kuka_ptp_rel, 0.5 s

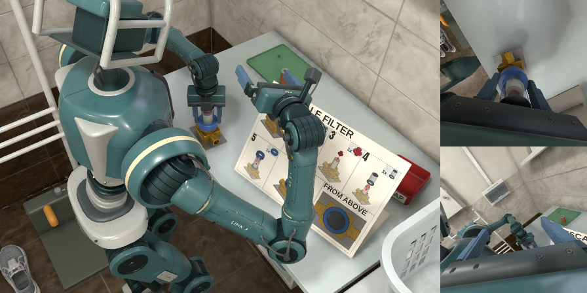R joints 45 35 15 130 -67 84 18, 324 -160 448, 21 97 -12, 91 -24 -33, 110. L joints 66 36 -77 129 -108 100 147, 320 100 75, 2 0 -100, 85 -52 2, 59. Torso joints 426. Base. Camera -161 -798 1134, 33 56 -76, 87 -50 0

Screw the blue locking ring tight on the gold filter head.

R: PTP_REL {A1 0.06, A2 0.01, A3 -0.06, A4 0.04, A5 -0.03, A6 -0.03, A7 0.06}
L: PTP_REL {A1 4.14, A2 0.82, A3 -4.45, A4 -0.04, A5 1.62, A6 -3.82, A7 -57.88}
L: GRIP(48.8)
